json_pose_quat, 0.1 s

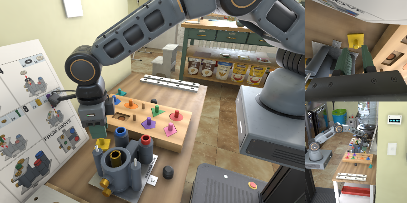R 559 308 66, -1 0 -100, 50 -87 0, 26. Base. Camera 302 573 380, 30 -79 -54, -93 -36 2
{"arm": {"position": [0.559, 0.308, 0.066], "rotation": [0.002, -0.966, -0.260, 0.002], "gripper": 0.026}, "base": [0.000, 0.000, 0.000]}

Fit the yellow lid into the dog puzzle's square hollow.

{"arm": {"position": [0.559, 0.308, 0.059], "rotation": [0.002, -0.966, -0.259, 0.002]}}
